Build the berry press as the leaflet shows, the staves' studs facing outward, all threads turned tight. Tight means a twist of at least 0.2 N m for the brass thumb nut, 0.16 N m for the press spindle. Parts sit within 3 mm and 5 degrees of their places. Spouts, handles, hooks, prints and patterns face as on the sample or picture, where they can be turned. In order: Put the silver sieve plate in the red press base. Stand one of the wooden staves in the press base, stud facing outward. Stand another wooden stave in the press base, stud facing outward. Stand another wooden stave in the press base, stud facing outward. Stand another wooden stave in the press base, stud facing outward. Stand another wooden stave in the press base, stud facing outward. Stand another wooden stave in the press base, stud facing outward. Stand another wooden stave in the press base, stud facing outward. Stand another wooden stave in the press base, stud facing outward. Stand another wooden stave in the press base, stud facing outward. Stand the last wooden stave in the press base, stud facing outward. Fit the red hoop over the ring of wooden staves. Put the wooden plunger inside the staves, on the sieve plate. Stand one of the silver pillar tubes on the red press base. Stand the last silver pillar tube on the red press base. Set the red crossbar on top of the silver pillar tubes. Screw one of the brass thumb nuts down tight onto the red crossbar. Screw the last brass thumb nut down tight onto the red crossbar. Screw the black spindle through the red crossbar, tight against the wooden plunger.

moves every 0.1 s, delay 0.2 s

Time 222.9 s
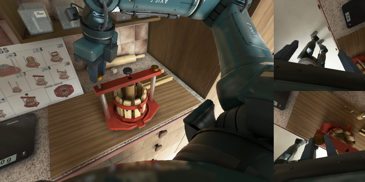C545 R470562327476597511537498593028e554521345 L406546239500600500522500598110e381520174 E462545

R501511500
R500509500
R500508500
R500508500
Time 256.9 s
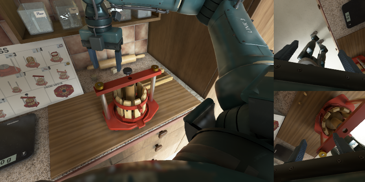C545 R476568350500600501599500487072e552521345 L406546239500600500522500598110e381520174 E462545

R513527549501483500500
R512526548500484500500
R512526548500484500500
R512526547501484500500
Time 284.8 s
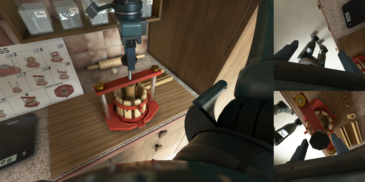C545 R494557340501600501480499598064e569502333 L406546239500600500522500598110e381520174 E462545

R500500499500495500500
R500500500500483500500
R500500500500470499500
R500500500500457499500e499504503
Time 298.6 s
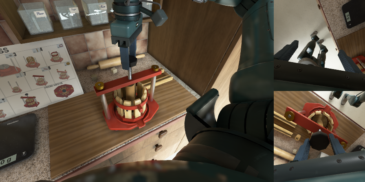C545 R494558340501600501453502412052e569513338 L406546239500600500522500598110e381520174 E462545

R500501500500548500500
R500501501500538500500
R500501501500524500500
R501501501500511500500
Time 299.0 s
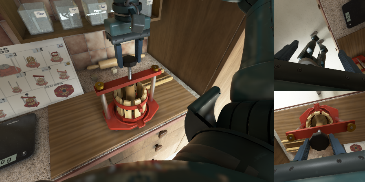C545 R494558340501600501408501460052e569510337 L406546239500600500522500598110e381520174 E462545

hold
hold
R500500501500502500524
hold
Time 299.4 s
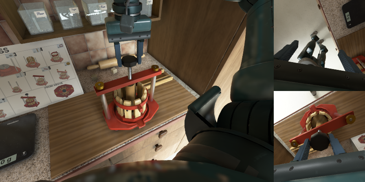C545 R494558340501600501404501473051e569510337 L406546239500600500522500598110e381520174 E462545

hold
R500500500
R500499500
R500490500
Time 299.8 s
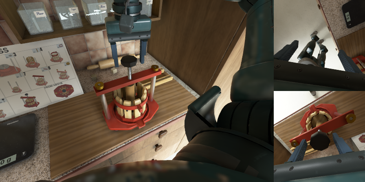C545 R494558340501600501403501474075e569510337 L406546239500600500522500598110e381520174 E462545

R501480500
R506471503
R512469509e507492493
R523477517
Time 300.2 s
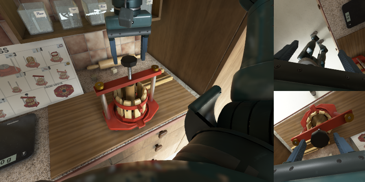C545 R494553340501600501403501474075e569508336 L406546239500600500522500598110e381520174 E462545

R532489524
R535496526
R532497524
R525497519501500500500
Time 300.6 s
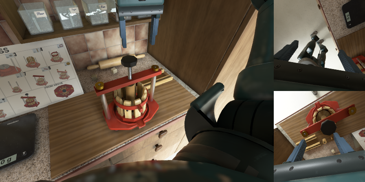C545 R505545348501600501403501474075e577511333 L406546239500600500522500598110e381520174 E462545

R517498513
R509499507
hold
R500500500
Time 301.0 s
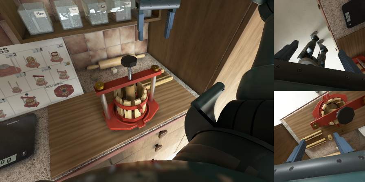C545 R514543355501600501403501474075e582515332 L406546239500600500522500598110e381520174 E462545

hold
hold
hold
hold
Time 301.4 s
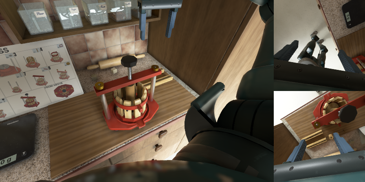C545 R514543355501600502403501474075e582515332 L406546239500600500522500598110e381520174 E462545

hold
hold
hold
hold
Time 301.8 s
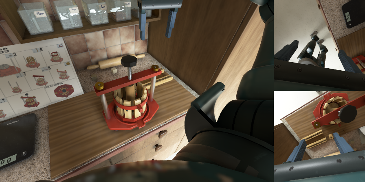C545 R514543355501600502403501475075e582515332 L406546239500600500522500598110e381520174 E462545

hold
hold
hold
hold
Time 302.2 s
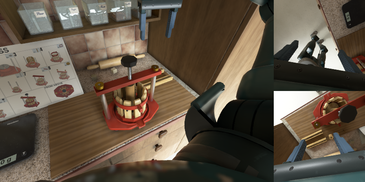C545 R514543355501600502403501475075e582515332 L406546239500600500522500598110e381520174 E462545

done
